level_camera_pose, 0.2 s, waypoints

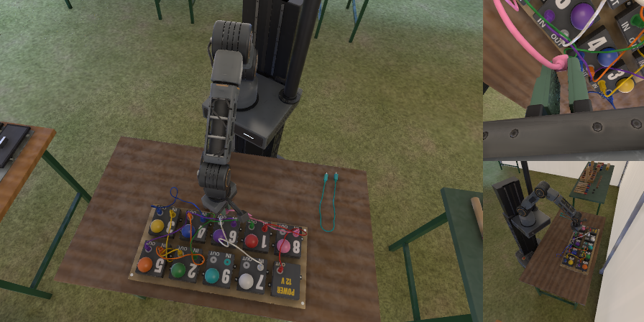R -31 832 355, 8 100 -4, -59 2 -81, 13. Base. Camera 1058, 3 84 53, 100 -3 0
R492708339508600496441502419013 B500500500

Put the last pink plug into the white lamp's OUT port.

R497709325526595481444499417000
